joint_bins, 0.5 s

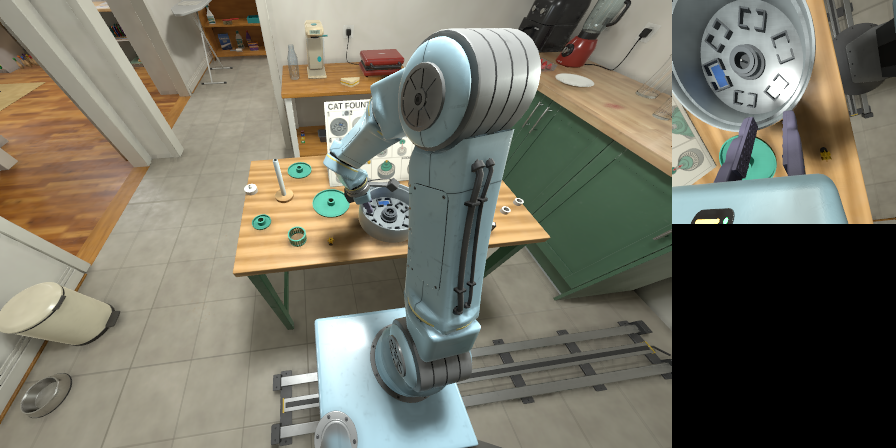R joints -4 21 12 122 -51 62 -58, 444 21 982, -5 -42 -91, -99 14 -1, 31. Torso joints 511. Base. Camera 13 175 1490, 60 -7 -80, -12 -99 0

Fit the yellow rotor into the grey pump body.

107 137 148 142 184 84 219 110 129 128 128 128
